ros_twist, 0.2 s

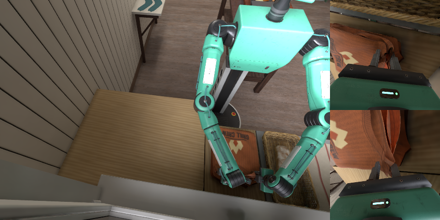R 690 -99 881, -34 0 -94, 94 2 -34, 30. L 691 97 881, -33 -1 -94, 94 2 -33, 29. Base. Camera 923 -382 1871, -50 -10 -86, -17 98 -1

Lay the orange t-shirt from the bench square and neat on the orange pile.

right_twist: {linear: {x: 0.025, y: -0.003, z: 0.007}, angular: {x: -0.01, y: -0.10, z: 0.00}}
right_gripper: {position: 0.047}
left_twist: {linear: {x: 0.022, y: -0.002, z: 0.002}, angular: {x: 0.02, y: -0.06, z: 0.00}}
left_gripper: {position: 0.044}
cmd_vel: {linear: {x: 0.000, y: 0.000}, angular: {z: 0.00}}
